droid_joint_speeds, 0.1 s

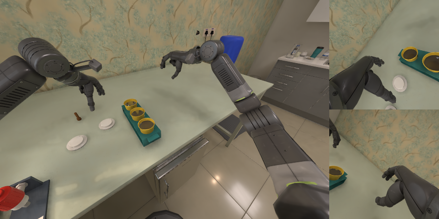R joints 78 30 -40 80 72 -62 -5, 638 -106 1227, 37 33 -87, 64 58 50, 62, tips 15 9 125, 23 85 126, 6 85 125, -10 40 66, -21 39 60. L joints 91 47 -62 103 66 -94 48, 521 225 1159, 0 0 -100, -100 1 0, 96, tips 15 12 123, 23 -106 124, 7 -106 125, -10 -41 66, -21 -39 59. Torso joints 328. Base. Head -8 38. Camera 89 -8 1430, 77 -11 -63, -14 -99 1

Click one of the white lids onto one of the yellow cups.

[0.00, 0.00, 0.00, 0.01, 0.00, 0.00, 0.01, 0.36, 0.000, 0.000, 0.000, 0.000, 0.000, 0.000, 0.000, 0.000, 0.000, 0.000, 0.000, 0.000, 0.000, 0.000, 0.000, 0.00, 0.01, 0.00, 0.01, 0.00, 0.00, 0.00, 0.00, 0.000, 0.000, 0.000, 0.000, 0.000, 0.000, 0.000, 0.000, 0.000, 0.000, 0.000, 0.000, 0.000, 0.000, 0.000, 0.000, 0.019, 0.093, -0.13, 0.00, 0.00]
